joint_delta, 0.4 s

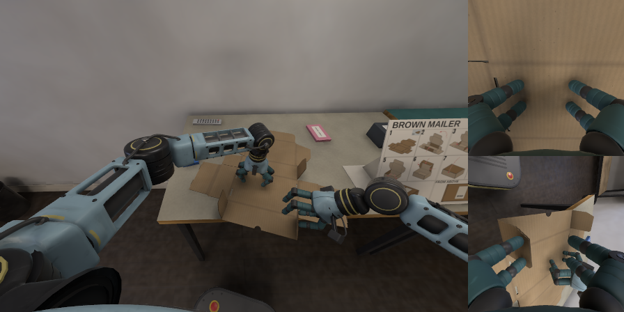R joints 56 65 -70 123 99 -54 -43, 384 -88 86, 0 67 -74, 0 74 67, 60, tips 19 -38 120, 19 38 120, -19 38 120, -19 -39 120. L joints 74 14 -87 68 -104 84 -36, 530 42 7, 0 0 -100, -1 -100 0, 60, tips 19 39 120, 19 -38 120, -19 -38 120, -19 38 120. Torso joints 632. Base. Camera 129 19 553, 67 18 -72, 25 -97 0

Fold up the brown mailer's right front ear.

R464416471459438557521499t500501500i500501501m500500500r500500500 L495497495495495495500501t500501501i500500501m500498502r500502501 B500500500
